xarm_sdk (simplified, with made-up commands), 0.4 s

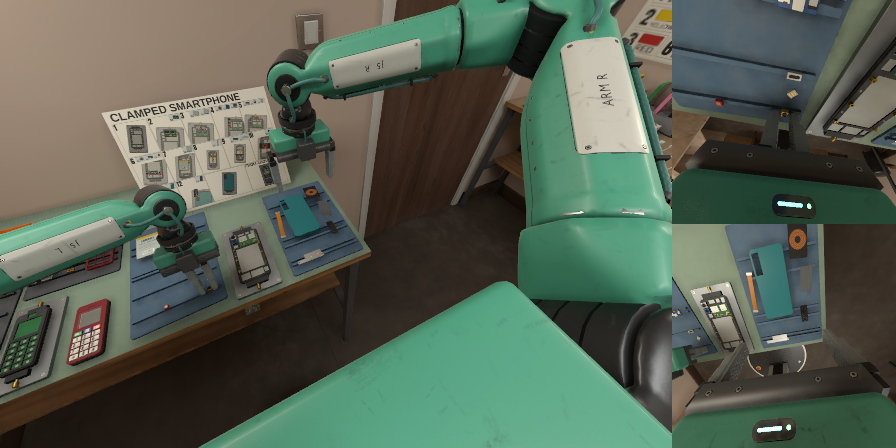R 566 -172 197, 0 -1 -100, -1 -100 1, 110. L 503 109 31, -34 -2 -94, 5 -100 0, 16. Base. Camera 127 -35 556, 60 -29 -75, -44 -90 0
right.set_servo_cartesian([565.9, -171.8, 197.1, 179.3, -0.1, -0.8])
right.set_gripper_position(850)
left.set_servo_cartesian([502.6, 109.5, 31.2, 180.0, 20.0, 2.9])
left.set_gripper_position(124)
base.move(0.0, 0.0, 0.0)

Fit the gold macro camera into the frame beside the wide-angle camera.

right.set_servo_cartesian([565.7, -171.7, 197.3, 179.3, -0.1, -0.8])
left.set_servo_cartesian([502.6, 109.5, 30.1, 180.0, 20.0, 2.9])
left.set_gripper_position(55)
